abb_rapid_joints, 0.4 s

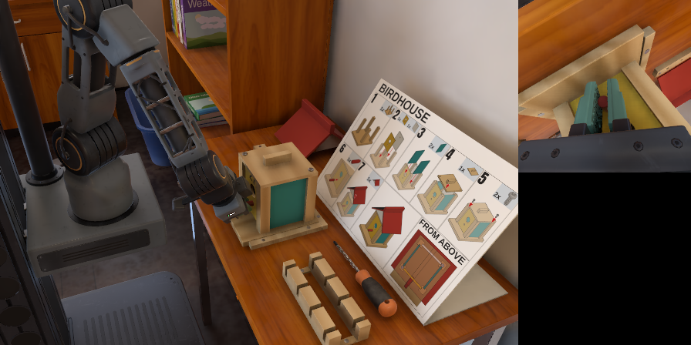R joints 55 10 137 57 47 -92, 346 -187 47, 50 33 -80, 5 91 40, 11. Torso joints 356. Base. Camera 81 -909 678, 32 75 -58, 92 -39 0
MoveAbsJ [55.4,10.0,137.3,56.8,47.3,-91.8], vmax, fine, tool0;
g_MoveTo 10.5;
Set_torso [356.0];
Set_base [0.0,0.0,0.0];

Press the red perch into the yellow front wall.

MoveAbsJ [55.3,10.1,137.3,56.9,47.3,-91.9], vmax, fine, tool0;
g_MoveTo 29.5;
